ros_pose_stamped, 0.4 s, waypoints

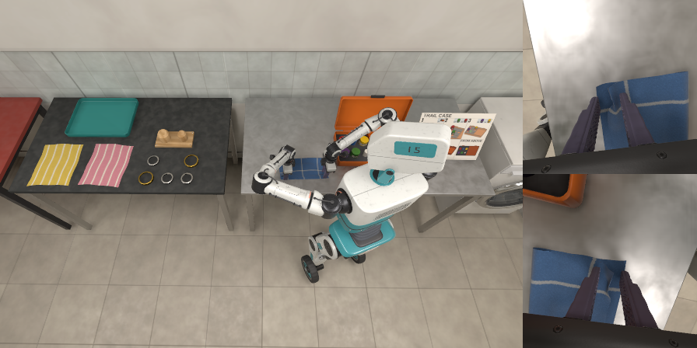R 361 26 22, 0 0 -100, -96 29 0, 32. L 436 254 22, 0 0 -100, 95 -30 0, 32. Base. Camera -288 673 1530, 45 -17 -87, -36 -93 -1
right_pose: {position: {x: 0.3609, y: 0.0259, z: 0.0217}, orientation: {x: 0.595, y: -0.803, z: 0.001, w: 0.001}}
right_gripper: {position: 0.0316}
left_pose: {position: {x: 0.4362, y: 0.2537, z: 0.0222}, orientation: {x: 0.805, y: 0.593, z: 0.002, w: 0.002}}
left_gripper: {position: 0.0319}
base: {forward: 0.0000, left: 0.0000, turn_left: 0.000}

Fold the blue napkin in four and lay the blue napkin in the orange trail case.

right_pose: {position: {x: 0.3600, y: 0.0252, z: 0.0546}, orientation: {x: 0.613, y: -0.790, z: -0.003, w: 0.001}}
left_pose: {position: {x: 0.4286, y: 0.2472, z: 0.0543}, orientation: {x: 0.792, y: 0.611, z: -0.002, w: 0.002}}
